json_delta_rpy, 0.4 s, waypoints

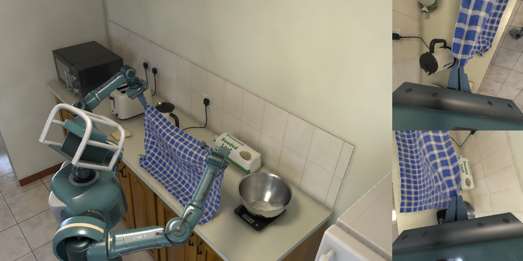R 549 210 352, 20 76 -61, 56 42 71, 2. L 195 696 361, 31 15 -94, -76 -55 -34, 2. Camera 351 -957 1321, 6 82 -57, 100 -6 2

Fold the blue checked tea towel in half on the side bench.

{"right": {"position": {"x": 13.4, "y": 9.6, "z": -14.4}, "rotation": {"roll": 2.2, "pitch": -4.5, "yaw": -1.5}, "grip": 0.00}, "left": {"position": {"x": 15.0, "y": 11.9, "z": -12.2}, "rotation": {"roll": 0.0, "pitch": 0.1, "yaw": 0.0}, "grip": 0.00}}
